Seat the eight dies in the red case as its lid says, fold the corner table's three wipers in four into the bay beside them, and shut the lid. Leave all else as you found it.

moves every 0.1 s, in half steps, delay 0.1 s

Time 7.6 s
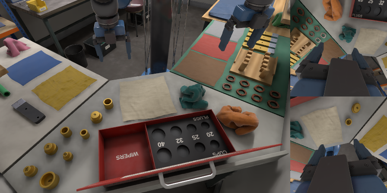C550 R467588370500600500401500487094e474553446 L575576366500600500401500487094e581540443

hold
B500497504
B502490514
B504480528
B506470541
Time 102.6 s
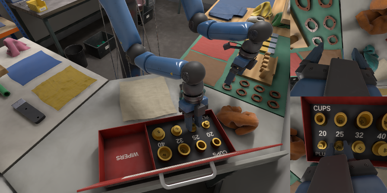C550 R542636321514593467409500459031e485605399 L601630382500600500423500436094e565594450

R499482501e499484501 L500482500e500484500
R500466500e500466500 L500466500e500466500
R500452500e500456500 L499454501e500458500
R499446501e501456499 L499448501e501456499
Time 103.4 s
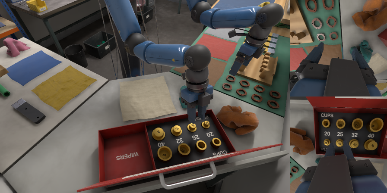C550 R542621321514593467409500459031e485592399 L601615382500600500423500436094e565581450

Re497478503 Le500478503
hold
hold
hold
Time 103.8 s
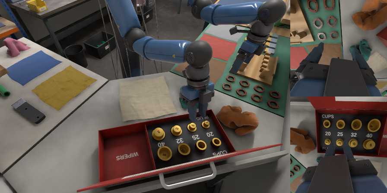C550 R542619321514593467409500459031e485587399 L601612383500600500423500436094e565576450

R500496500 L500496500
B500500499
B498500491
B496500476
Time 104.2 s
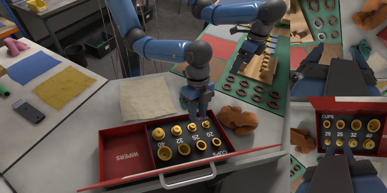C550 R541618321514593467409500459031e485587399 L601612382500600500423500436094e565576450

B493500459
B491500446
B489500438
B488500435
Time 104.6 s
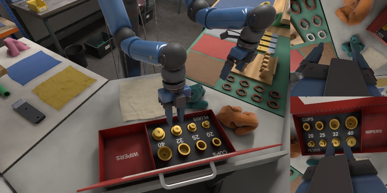C550 R516618316509593466404499472031e473587401 L583612369500600500415500447094e559576443

B489500437
B490501444
B492501454
B495500468
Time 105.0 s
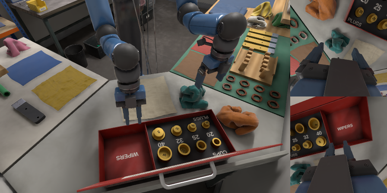C550 R481618317503593464401500490031e454587408 L557612357500600500407500464094e546576433

R503500500 B498500485
hold
R503500500500500500500
hold
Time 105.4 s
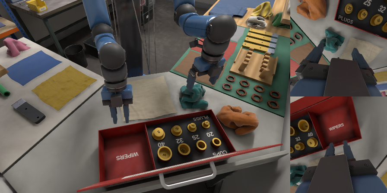C550 R473618318502593464400500494031e448587411 L551612354500600500405500468094e542576431

hold
hold
hold
hold
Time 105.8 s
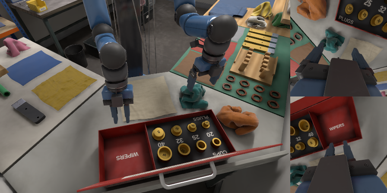C550 R474618318502593464400500494031e448587411 L551612354500600500405500468094e542576430

hold
hold
hold
hold
R498500510500496500509 L496502504499504499460
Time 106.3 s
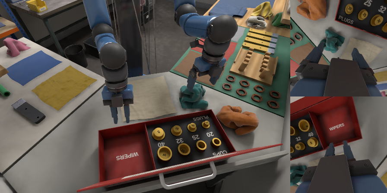C550 R474618318502593464400500494031e448587411 L551612354500600500405500468094e542576431

R498502518501490501500 L491504511499510499460
R497504531501482504500 L484508518496518499460
R494504542503476506500 L479510524494526497500
R492506552504470507500 L474512531494530497500
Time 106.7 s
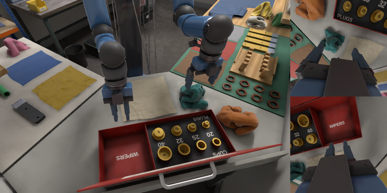C550 R473619322503594465401498486031e447589414 L549613356501600498403500475094e540579433

R492506555503468509500 L473512532492532497460
R492508555503468509500 L471514531492532497470
R492508555506468509500 L471516531494532497500
R492508555506468509500 L471516531494532497500
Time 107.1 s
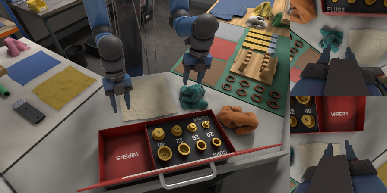C550 R472620333506595468407493464040e444593423 L543616363502600492400502499041e537586442

R494510556504468507500 L471514531493534496500
R492510555504468507500 L471514531493534496500
R491510556506466509500 L473516532494532497500
R492512555506466509500 L471518534496532499500
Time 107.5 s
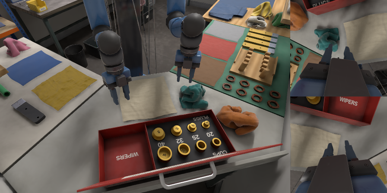C550 R470622346507596473420490442040e442597431 L537619370502599486403506524040e535592452

R494516554506468506500 L474518534496534499500
R494518554506468506500 L474520534497534497500
R494518554507468507500 L474520534500534497500
R492520552507468507500 L477522536501534499500
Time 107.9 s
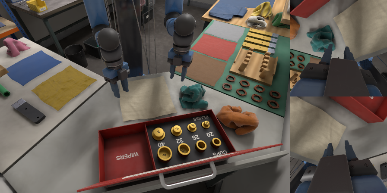C550 R469626358508597479438489423040e439600440 L531624377500599483413508548040e533596461

R492522552506468506500 L477524536503532497500
R492524552506468506500 L478526538504532496500
R492524552507468507500 L478524538506534497500
R494524551507468507500 L480526539506534497500
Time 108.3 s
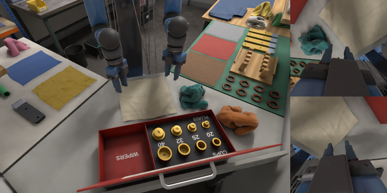C550 R467631370508599485459490409040e436601448 L526629386499599485428509569040e532598469

R494526551506468506500 L483528539507532496500
R492526552506468506500 L484528538509532497500
R492524552507468507500 L483528539509532497500
R494524551507468507500 L483528539509532497500
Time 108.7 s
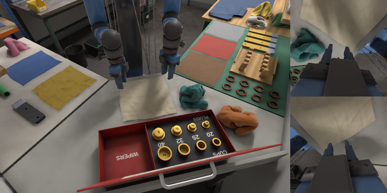C550 R466636381506599492484493402040e433602456 L522635394498600491448507585040e532600475

R494524551506468506500 L484528538507532496500
R494522548506470506500 L484526535507530496500
R492520541506474506500 L487524532507526499500
R494516531506480503500 L490516524504520499500
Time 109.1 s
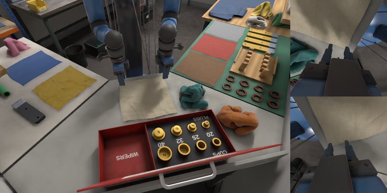C550 R464641392502600497508497400040e430602464 L518641403499600497470503595040e532601481

R497510520504488501500 L493510515504514499500
R498504510501494501500 L497506506
L499502501500502500500
hold
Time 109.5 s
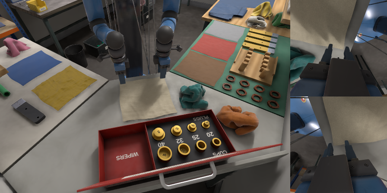C550 R464644397500600500519500402040e428601467 L517644406500600500481500598040e532601483

hold
hold
R500510500 L501510499
R500520497 L501520499
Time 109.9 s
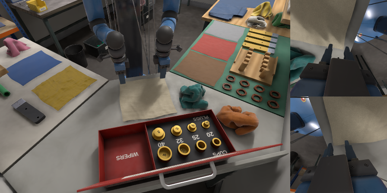C550 R464644397500600500519500402040e428601467 L517644406500600500481500598040e532601483

R500526497 L501526499
R497526497 L501526499
R497522500 L501520501
R499514499 L501514501
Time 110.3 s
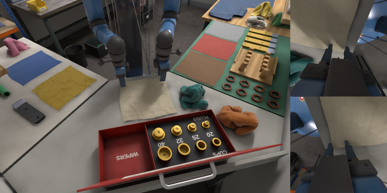C550 R463650396500600500519500402040e428601467 L517650406500600500481500598040e532601484

R500508500 L500510500
R500508500 L500508500
R500508500 L500506500
R500506500 L500506500
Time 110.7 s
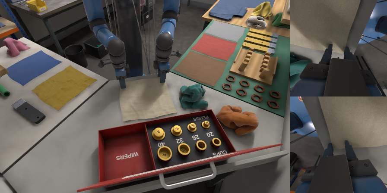C550 R463652396500600500519500402040e428601468 L517652406500600500481500598040e532601484

L500504500
hold
R500500500
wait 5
R501500499
hold
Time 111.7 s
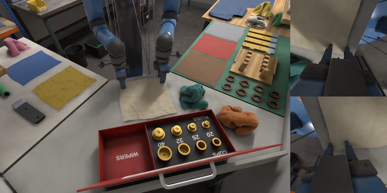C550 R463653396500600500519500402040e428601468 L517653406500600500481500598040e532601484

hold
hold
R500502500 L500502500
R500504500500502500493 L500502500500500500495
hold
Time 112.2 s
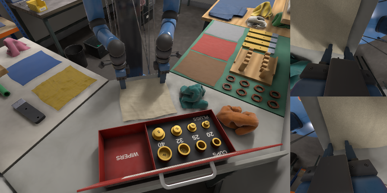C550 R463653396500600500519500402040e428601467 L517653406500600500481500598040e532601484

L500502500500500500494
hold
hold
hold
R500502500500500500495 L500500500500500500494
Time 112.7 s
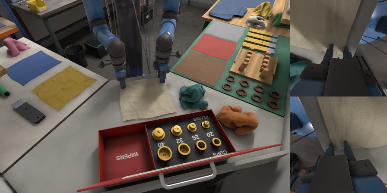C550 R463653396500600500518500402033e428601467 L517653406500600500481500598034e532601484

hold
hold
hold
R499502501500498500494 L500500500500500500494
hold
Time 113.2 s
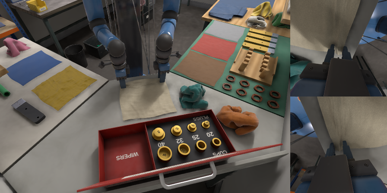C550 R463653396500600500518500402022e428601467 L517653406500600500481500598022e532601484

hold
hold
R500502500500500500494 L500502500500500500494
hold
L500500500
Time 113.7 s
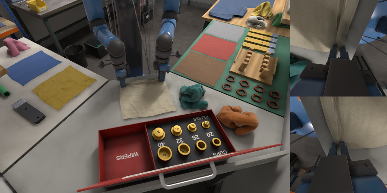C550 R463653396500600500519500402016e428601468 L517653406500600500481500598016e532601484

hold
R500502500501500501494 L500500500500500500495
hold
hold
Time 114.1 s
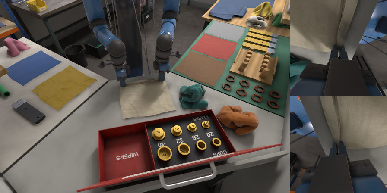C550 R463653396500600500519500402010e428601467 L517653406500600500481500598011e532601484

hold
R500502500500500500497 L500502500500500500497
L500502500500500500497
L500500500500500500497
hold
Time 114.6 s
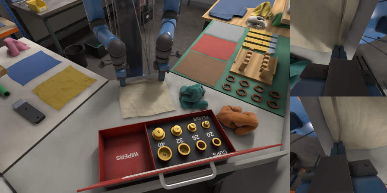C550 R463653396500600500519500402006e428601467 L517653406500600500481500598006e532601484

R499502501500500500495
hold
hold
L500500500500500500490
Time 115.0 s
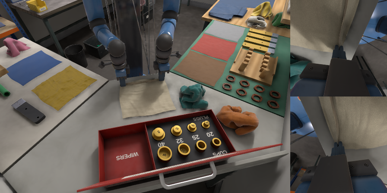C550 R463653396500600500519500402002e428601467 L517653406500600500481500598002e532601484

hold
hold
R500490494499500499500 L501490493
R502478487 L503476486499500499500
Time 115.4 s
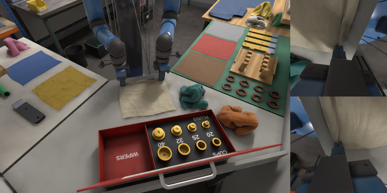C550 R463653396500600500519500402002e428601467 L517653406500600500481500598002e532601484

R503466480496500499500 L503464480496500499500
R505462476493500499500 L505460473493500499500
R505462470493500499500 L506462469
R507464465 L506466466496498499500
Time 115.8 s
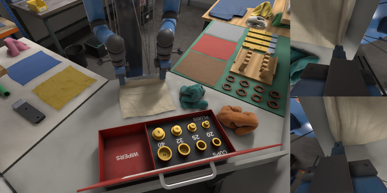C550 R464645391501600496519496402002e429602465 L518645401501600496481504598002e532601481

R508468459497500500500 L508468462496500499500
R508474456494500500500 L509472458496500499500
R508478456 L509480455496500499500
R508482456 L508484453
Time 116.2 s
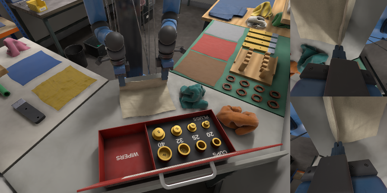C550 R466639382502600493519493402002e432602458 L520639392502600494481507598002e531600474

R508490453 L508488453
R509496452 L509494452
R509500452 L509500452
R509504452 L508506453
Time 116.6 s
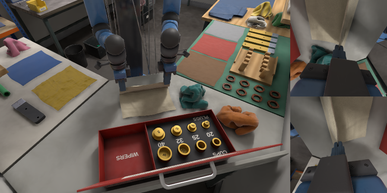C550 R468637372501600493519492402002e437601448 L521637382502600493481507598002e530597464

R508510453500500500500 L509512455501500501500
R508516456503500500500 L508516456
R508522459 L508522459503500500500
R508528462504500501500 L508528462504500501500
